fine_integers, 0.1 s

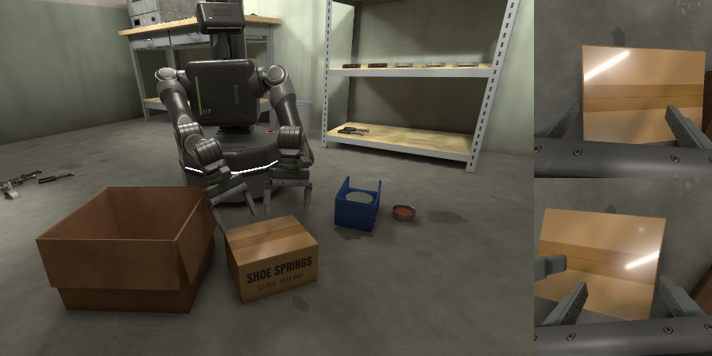R 659 142 193, 20 37 -91, 63 -76 -17, 91. L 621 278 203, 32 -6 -95, 34 -92 18, 110. Camera 1341 293 616, -91 -9 -39, -8 100 -4
65906,14231,19318,-26583,-9082,-4559,9101,62099,27815,20300,29298,5561,4603,10957

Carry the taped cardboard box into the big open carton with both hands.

67681,14787,19641,-26096,-7626,-5773,10961,60415,28700,19684,28743,5730,4290,10957
